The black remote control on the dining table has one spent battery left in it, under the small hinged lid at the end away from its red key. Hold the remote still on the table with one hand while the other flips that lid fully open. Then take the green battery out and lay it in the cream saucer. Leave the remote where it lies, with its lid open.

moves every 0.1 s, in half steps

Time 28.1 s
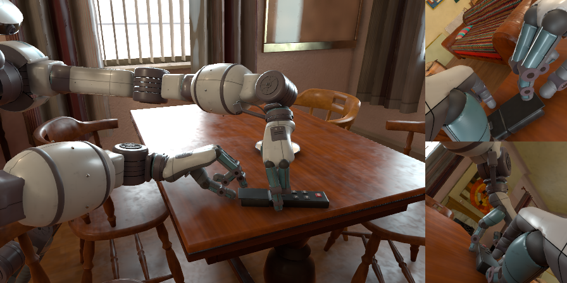C521 R515593407574567494567426495006t521539653i524577655m509554593e392555319 L538597405508600496506504600042t521485653i521399655m508446593e451551500

R502502498500498500500 L496500500t501498501i500501500
R504506496500496500500 L492500501t501494501i500505500
R506506495 L492502501t500495500e503496514
R506506497 Lt500496500i500505500
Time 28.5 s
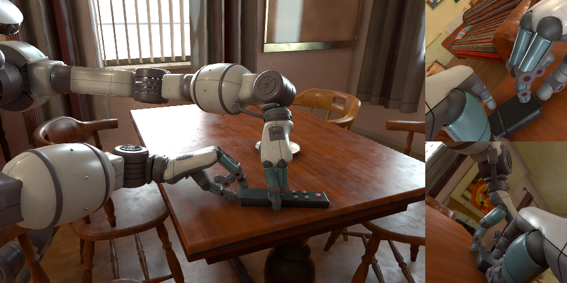C521 R516594406574567495567426496006t521539653i524577655m509554593e392555318 L537597405509600496506504600036t522481653i521403655m508446593e451551502

R508504499e507498505 Lt500496500i500505500
R508504499e506496503 Li500505500
R510502499e507498505 L500502500t500496500i500505500
R508502499t500499500e504500504 L502506500t500496500i501505500
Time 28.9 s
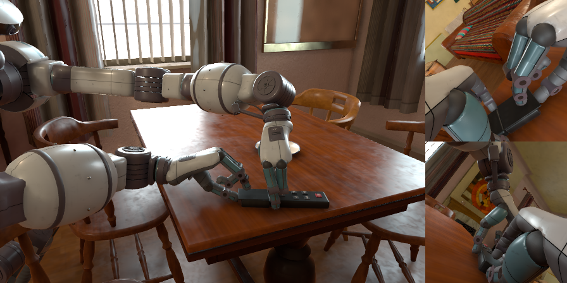C521 R517594406574567495567426496005t521540653i524577655m509554593e392555319 L537597405508600496506504600030t521477653i522408655m508446593e451551503

R506500499e504498504 L500508500t500501500i500501500
R504500500 L500512500t501489498i501511498m500500499
R506498499 L500514500t503477495i503522495m500500496
R506496499t500499500 L502518500t504468492i505531492
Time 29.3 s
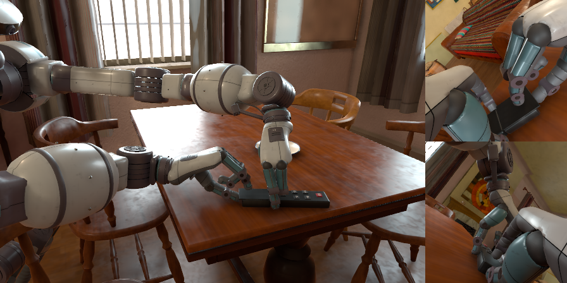C521 R518594406574567495567426496007t521539653i524577655m509554593e393554319 L537597405509600496506503600027t521476653i522411654m508446591e451551502

R504494500 L500518498i505529492m500500496
R504492500 L500520498t504468491i505530491m500500496
R504490500t500503499 Lm500500496
R504488500t499504499 Lt504468492m500500496
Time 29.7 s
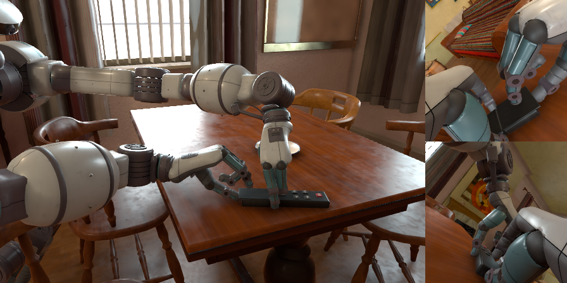C521 R519592406574567495567426496011t522534654i524577655m509554593e393554319 L537597405509600497506503600026t521475653i523412654m508446586e451551502

R504488500t499507499
R504488498 Lm500500496
R506488499t500511498
R506488497t501513497
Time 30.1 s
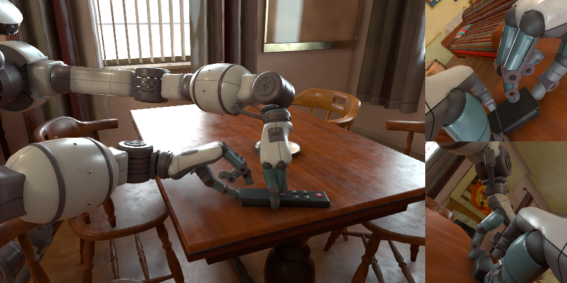C521 R518590406574567495567426496013t520532654i524577655m509554593e393553319 L537597405509600497506503600026t521475653i522412654m509446581e451551502

Rt501514497 Lt505468492m500499498
Rt502512497
Rt501512497
Rt501512498
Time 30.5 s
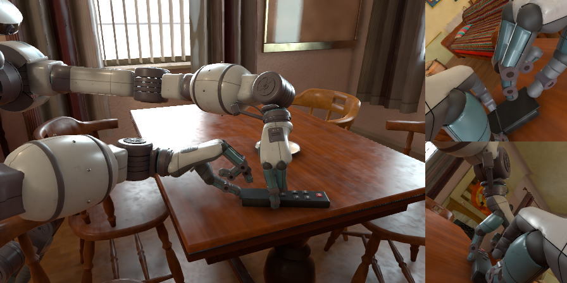C521 R518589406574567495567426496008t521537653i524577655m509554593e393552319 L537597405509600497506503600027t521475653i522412654m509445579e451551502

R508502499
R508500499500500498500 L500520498
R506498499500500496500t502512497
R506496497499500494500t502513497 L500522498
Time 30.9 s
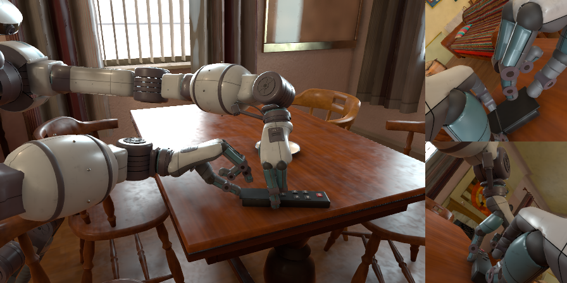C521 R518589406574567495567426496008t521537654i524577655m509554593e393552319 L537597405509600497506503600027t521475653i522412654m509445579e451551502

R504494498499500494500
R504492500499500492500t502514496 L500524498t504468492i505530491m500499499
R504490500
R504490500499500494500e500498500 L498526498
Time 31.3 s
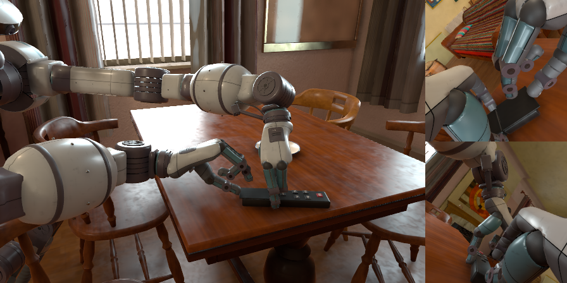C521 R518588406576565495564424497009t521536654i524577655m509554593e392554319 L537597405509600496506503600027t520475653i523412654m508444578e451551502

R504488500499500492500t501516495e500496500
Rt502513496
L502526498
R508510497t501500500
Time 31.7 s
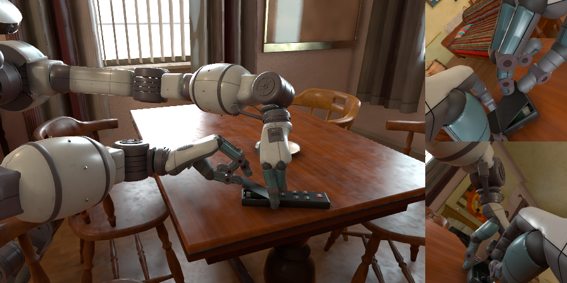C521 R518585406578562495562421497000t522551649i524577655m509554593e392553318 L537597405509600497506503600027t519475653i523412654m508444578e451551502

Rt500496502
Rt500494503
Rt500492503
Rt500492503
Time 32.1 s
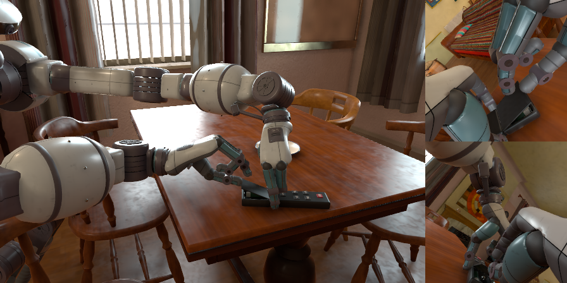C521 R517585406579562495562421497000t522546652i524577655m509554593e392553318 L537597405509600497506503600027t519475653i523412654m508444578e451551502

Rt500493502
Rt500495501
hold
hold
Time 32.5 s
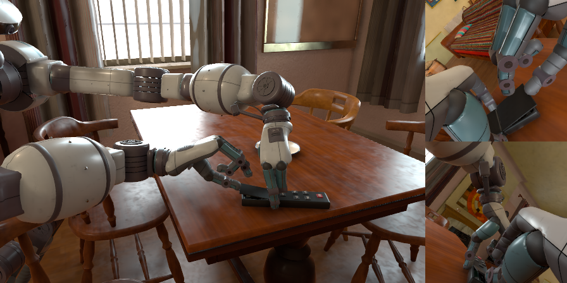C521 R518586406578562495562421497009t522537654i524577655m509554593e392553319 L537597405509600497506503600027t519475653i523412654m508444578e451551502

hold
R506502497t499502500 L500524498
R504496498t499503500 L500520498
R504492498 L502516498
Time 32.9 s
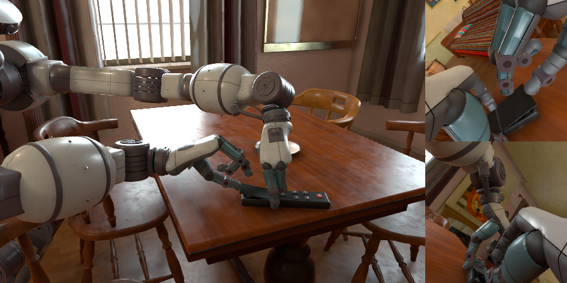C521 R518585406578562495562421497009t522536654i524577655m509554593e392553318 L537597405509600497506503600027t519475653i523412654m508444578e451551502

R506490497t499504499 L502514498
R506488497 L500510498
R508486497 L500506500
R506488497 L500504498
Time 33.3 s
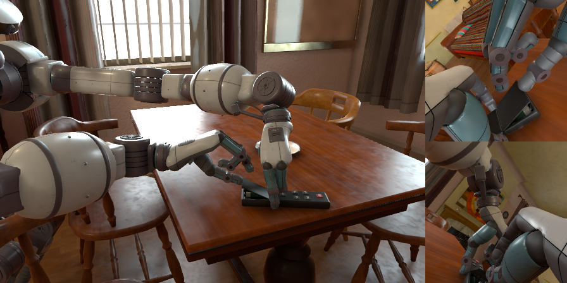C521 R519582406578562495562421497005t521540653i524577655m509554593e392552318 L537597405509600496506503600027t520475653i523412654m508444578e451551502

R504490500 L500502498
hold
hold
Rt500499500 L500500500
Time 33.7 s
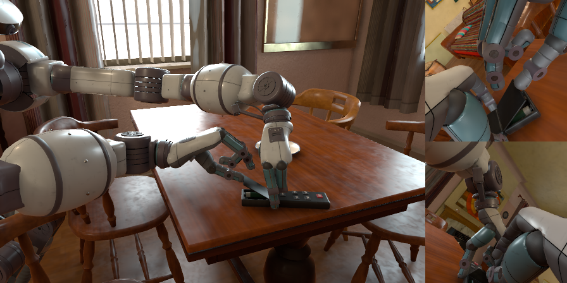C521 R519581406578562495562421497005t521540653i524577655m509554593e392551318 L537597405509600496506503600027t520475653i523412654m508444578e451551502

hold
hold
Ri500501500 Lt503469493i503529492
R498498500500504500500t500503500i500497500 Lt501485497i501514497
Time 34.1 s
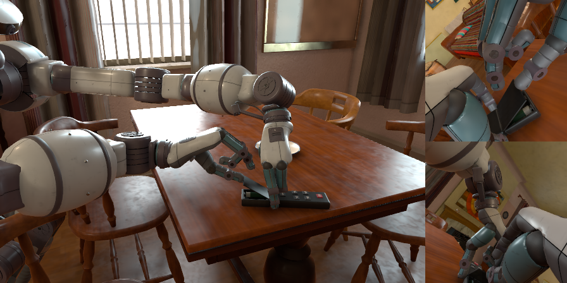C521 R519581406578562495562421497006t521539653i524577655m509554593e392551318 L537597405509600496506503600027t520475653i523412654m508444578e451551502

R496498500t500504500 Lt501500500i501500500
R492502501500504500500i500496500e502496502 L500498500t500501500i501500500
R490506501t501503499m500500499e500496500 Lt500501500i501500500
R490508501t502512497i502489497m500500496 L504498500
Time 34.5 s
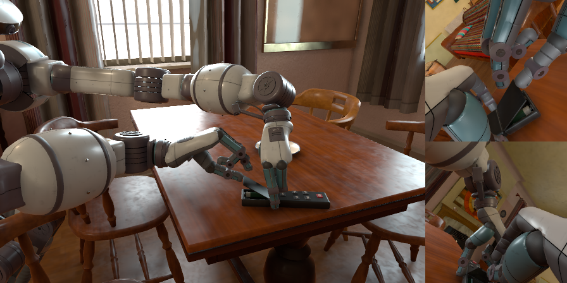C521 R518581406578562493562421495000t521544653i524573655m509554593e392551319 L537597405508600496506504600031t520478653i523410655m508444578e451551502

R492510503t501500500i500499500m500500499 L510498499500498498500t500501500i500499500
R494512501t500505498i501494498m500500499 L520496498499496494500t500505500i499495500m500500502
R496512500t499494502i499505502m500500502 L528496497499496490500t501508500i499490500m500501507
R498512500 L538496498499494486500i498491500m500502509
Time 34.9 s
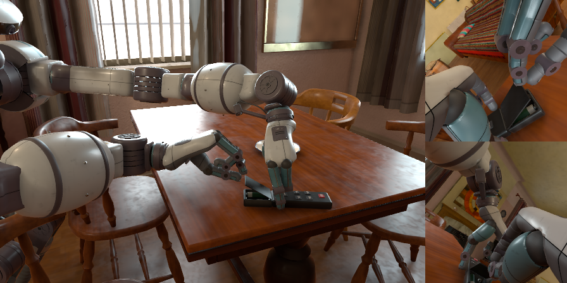C521 R516583406578562493562421495000t522548652i525568654m509554591e392552318 L540596404512599496504504600037t520482653i523404655m508444581e451550500

R500512500 L546498498498494482500t501503500i499495500m500502509
R502512500i500501500 L554500499496492480500m500500507
R504508500 L554504497496492480500
R506506499 L548506496498492482500t500499500m500499503
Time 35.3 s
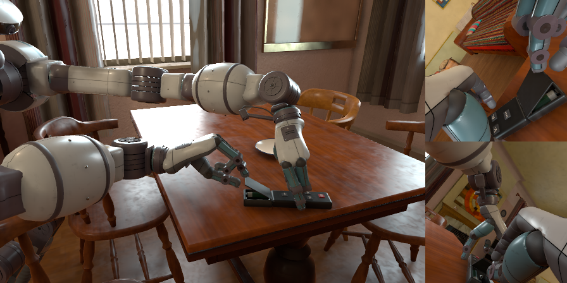C521 R517585406578562493562421495000t521543653i524573655m509554593e392553319 L551596404524597494500506600042t521485653i522399655m508446591e450550496

R504504500 L540506496499494484500
R504504500 L532504497499496488500m500500501
R504504500 L522504500499496490500
hold
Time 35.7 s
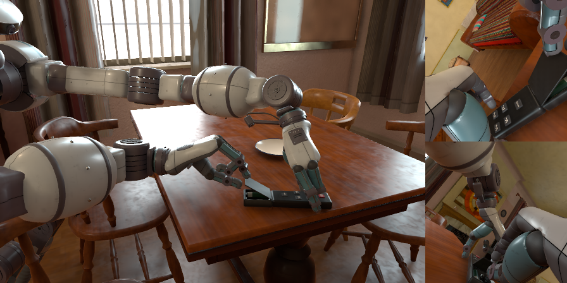C521 R518586406578562493562421495000t521543654i524573655m509554593e393554319 L558597403532595494497507600042t521485653i522399655m508445593e449550492

L504502502
L502500500
hold
hold
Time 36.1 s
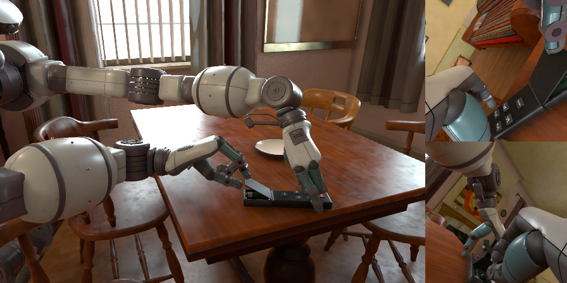C521 R518586406578562493562421495000t521543654i524573655m509554593e393554319 L558597403533594495497507600042t521485653i522399655m508445593e449550492

R504500502 Lt500496500i500503500
R508502501 L500502500502502500500t500495500i500505500
R512502501e506496503 Lt500495500i500505500
R514502499e509496505 L500502498504502500500t500496500i500505500
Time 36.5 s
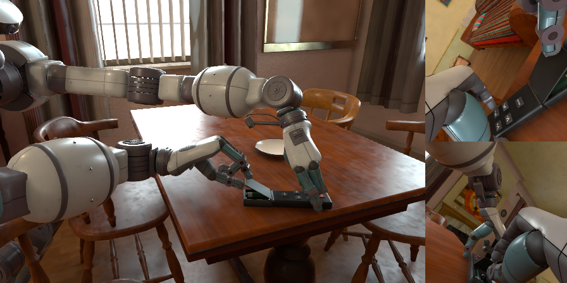C521 R519586406578562493562421495000t521543654i524573655m509554593e393554320 L558597403533594495498506600036t521480653i522404655m508445593e449550491

R514502499e506494503 Lt500496500i500505500
R512502501 Li500505500
R512498499 Lt500497500i500505500
R510494501 L500502500t500496500i500505500
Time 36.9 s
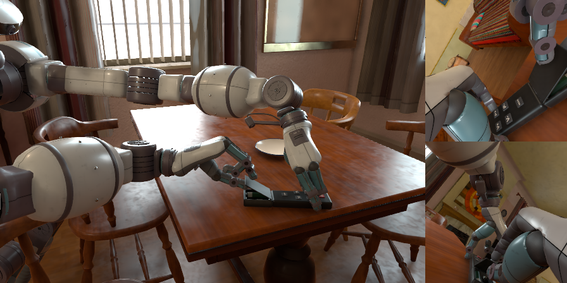C521 R522586406578562493562421495000t521543654i524573655m509554593e395553321 L558597403533594496498505600030t521477653i522409655m508445593e449549490

R512486499 L500502500t501490499i501511498m500500499
R512480501 L500504500t502478496i503521495m500501496
R520474500500500498500 L500506502t503469492i505530491
R524472502500500496500 L500508500m500500496
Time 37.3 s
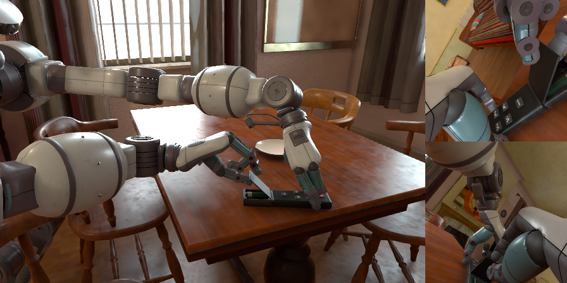C521 R524583406579561493561421495000t521543654i524573655m509554593e396552321 L558597403533594496498505600026t520475653i522411654m509446589e449550490

R532474499499500494500e513490511 Lt504468492i505531491m500500496
R536476499499500494500e515490513 L500510498m500500496
R540482496499500494500e515496513 Lm500500496
R540490498499500492500e515508513 L502512500
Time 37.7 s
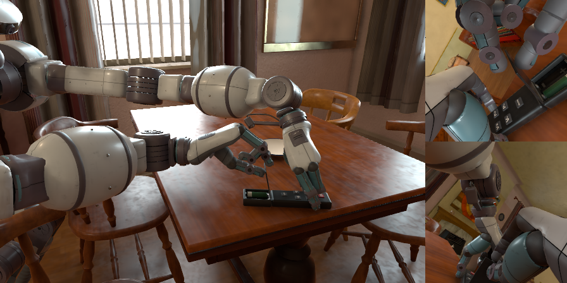C521 R531577406581558492558419496000t521543654i524573655m509554593e399551324 L558597403534594496498505600026t520475653i522411654m509446584e448550490

R538500498501500490500e515514515 Lm500500496
R534506499501500490500e515516515
R526510498499500492500 Lm500499497
R520512498
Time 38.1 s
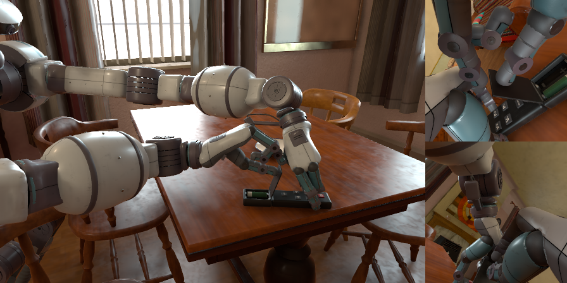C521 R538577405584553492553415496000t521543654i524573655m509554593e402553327 L558597403533594496498504600026t520475653i522411654m509446580e449550490

R514508499
Lt505468492m500499499
hold
hold
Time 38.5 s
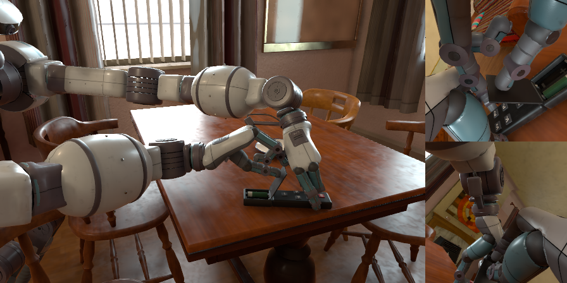C521 R539578405585553492553415496000t521543654i524573655m509554593e403554327 L558597403534594496498505600027t520475653i522411654m509444579e448550490

R492500499500500502500
R480498500501500508500t500501499
R474496500502500518500
R474496502503500528500e491454489 L500512500
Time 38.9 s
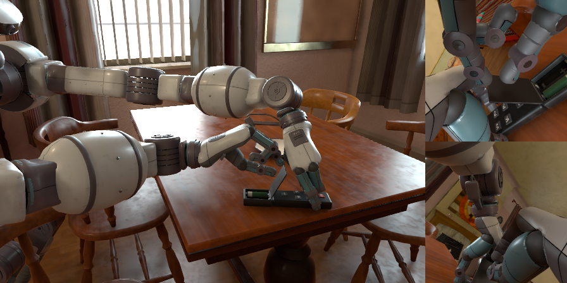C521 R536578406582557493557418496000t521544653i524573655m509554593e401552326 L558597403533594497498504600027t520475653i522411654m509444579e448550490

R474496500503500534500e491442491
R472496501502500540500t500499501e493438495
R470500501502500542500e494440497
R472508503504500544500e496444498
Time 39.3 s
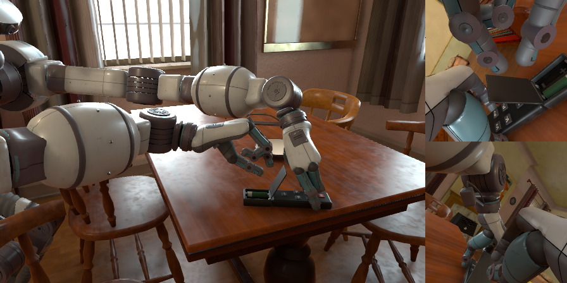C521 R529578406565576494576435494000t521543653i524573655m509554593e399541324 L558597403534594496498505600027t520475653i522411654m509444579e448550490

R480514500504500542500e500450504
R488522499502502542500e511456515
R494526499502502540500e514464517
R500528500503500536500e516470519
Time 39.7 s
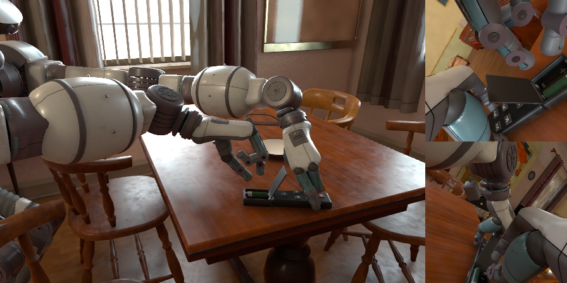C521 R525582406542591496591458492000t521543654i524573655m509554593e401533326 L558597403534594496498505600027t520475653i522411654m509444579e449550490

R502522498503500530500
R504518498502500524500 Lt507468491
hold
R502506500501500506500
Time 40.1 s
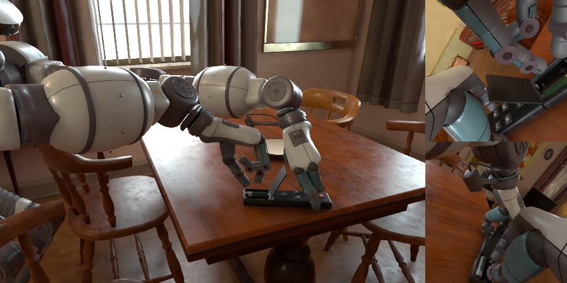C521 R524586406526596498596474492000t521543654i524573655m509554593e403530329 L558597403534594496498505600027t520475653i522411654m509444579e449550490

R502502500
hold
R502502500
L500512498500500502500
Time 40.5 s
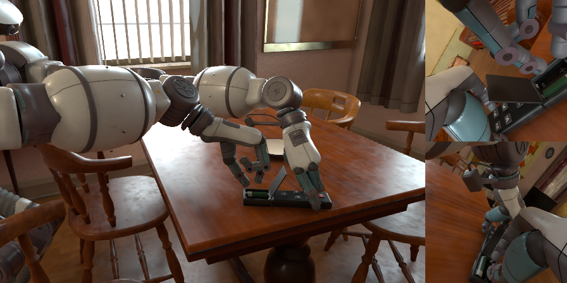C521 R524586406526597498596474492000t521543654i524573655m509554593e403529329 L558597403534594496498505600027t520475653i522411654m509444579e449550491

R502502500
R504504498
hold
L502512500
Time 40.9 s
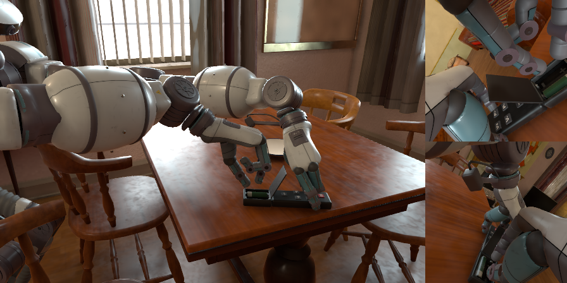C521 R525586406526597498596474492000t521543654i524573655m509554593e403530329 L558597403533594496498505600027t520475653i522411654m509444579e448550490

hold
hold
hold
R505516510t500497500i499503500
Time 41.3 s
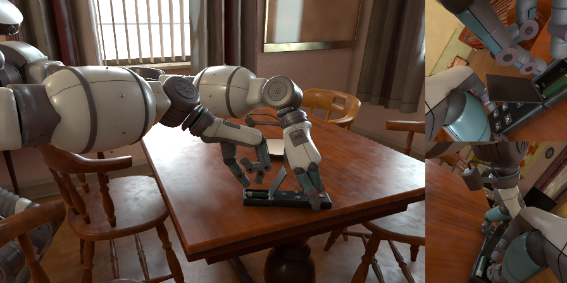C521 R525586406526597498596474492000t521543654i524573655m509554593e403530329 L558597403533594496498504600027t521475653i522411654m509444579e448550489

R507528515t500496500i499504500
R509534513
R508524503i500502500
R508514499
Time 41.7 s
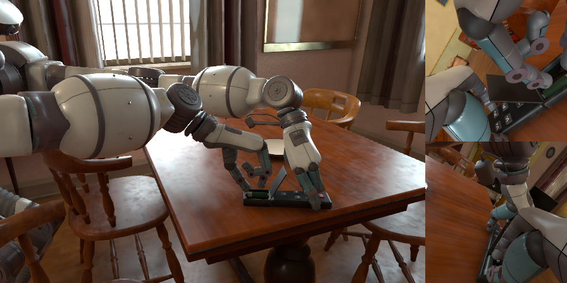C521 R526591408526597497596474492005t521540653i524576655m509554593e405532331 L558597403533594496498504600027t521475653i522411654m509444579e448550489

R512514499 L500512500
R514510499t500497500
R512508497
hold
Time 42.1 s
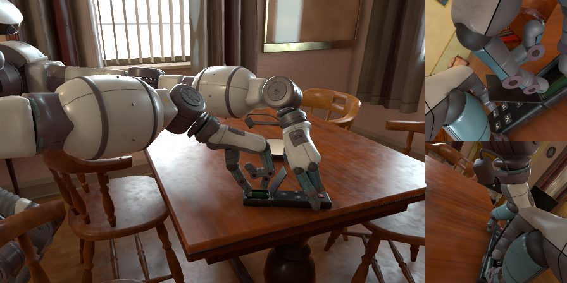C521 R527591408525597498596475492008t521537653i524577655m509554593e406532332 L558597403533594496498505600027t520475653i522411654m509444579e448550490

Lt508468492i505531491
Rt501502500
Rt501503500
hold
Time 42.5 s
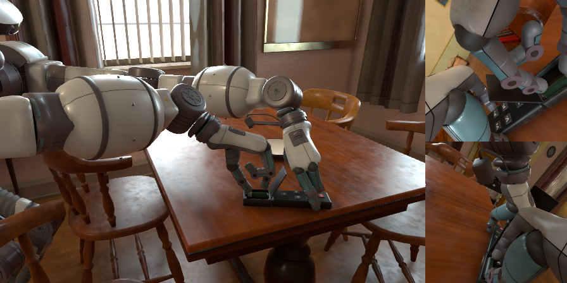C521 R528591408525597498596475492009t521536654i524577655m509554593e406532332 L558597403533594496498505600027t520475653i522411654m509444579e448550490

R504508498499502494500t501504499
R504506500499500488500e493504493
R504504500498500480500t501505499
R502502500498500476500t501506499
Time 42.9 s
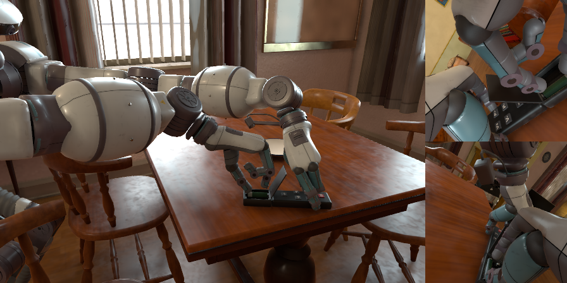C521 R528591408531595497595468492010t521535654i524577655m509554593e405533331 L558597403533594496498505600027t521475653i522411654m509444579e448550489

R500502498498500474500t501508499
R502500498497500472500t502509498
R502500500498500474500t502510498e489526487
R502500500498500476500t502512497
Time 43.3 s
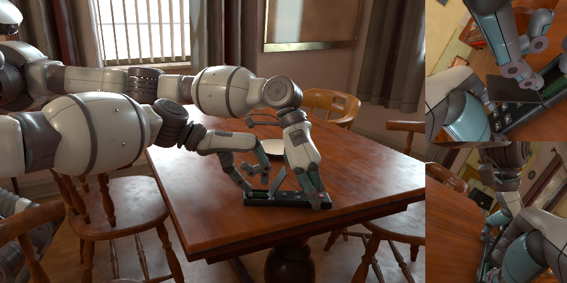C521 R527589408546588495588453492012t521533654i524577655m509554593e403538328 L558597403533594496498504600027t521475653i522411654m509444579e448550489

R504500498498500478500t502513497
R504498498500500482500t502515497
R506496499501500488500t502516496
R506494501499500492500t502518496
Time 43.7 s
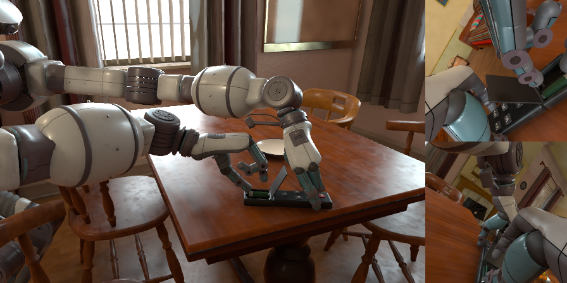C521 R527589408555583495583445493013t521533654i524577655m509554593e401542326 L558597403533594496498505600027t520475653i522411654m509444579e448549489

R504490502t502519496
R502488502t502520495
R502490502t502519495
R504494502
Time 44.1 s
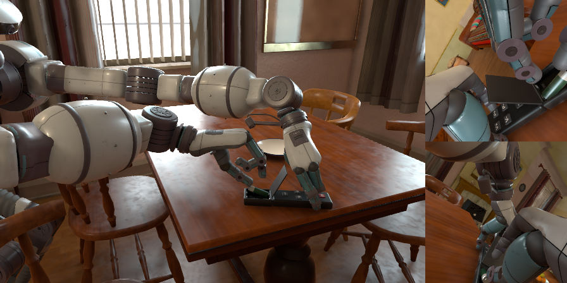C521 R526586409556583495582443493001t521544652i524577655m509554593e401541326 L558597403533594496498505600027t520475653i522411654m509444579e448549489

R504498500t501507498e500494500
R498498502t499491502
R492496503t499488503
R492498501t499490503
